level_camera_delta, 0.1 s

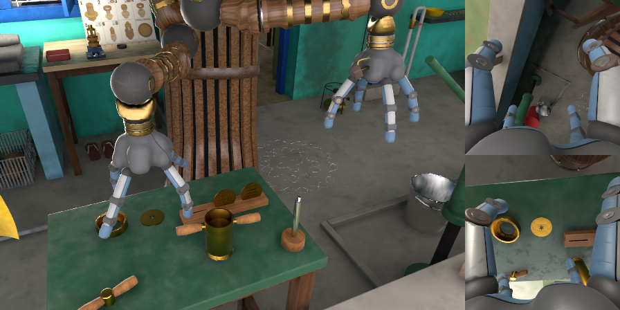R -189 544 661, 0 100 0, 89 0 -45, 180, tips 0 -98 179, 141 0 162, 0 101 179, -146 0 158. L 359 425 835, 7 99 -12, -100 6 -5, 195, tips 0 110 179, 110 0 179, 0 -110 179, -110 0 179. Base. Camera 609, 0 54 84, 100 -1 0

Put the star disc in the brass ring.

R500512500500514500486t500504499i505500495m500489500r500500500 L500500500 B500500500
